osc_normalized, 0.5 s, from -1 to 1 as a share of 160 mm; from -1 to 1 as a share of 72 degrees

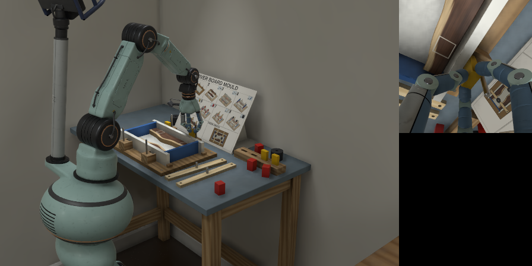R 479 89 104, 6 0 -100, 100 -1 6, 17, tips 0 -4 145, 21 11 145, -19 10 146. Base. Camera -866 -1520 931, 61 70 -37, 75 -66 0

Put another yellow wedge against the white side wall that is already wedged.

[-0.004, 0.001, -0.078, 0.000, 0.000, 0.000, 0.98, 0.000, 0.000, 0.000, 0.000, 0.000, 0.000, 0.000, 0.000, 0.000, 0.000, 0.000, 0.000]
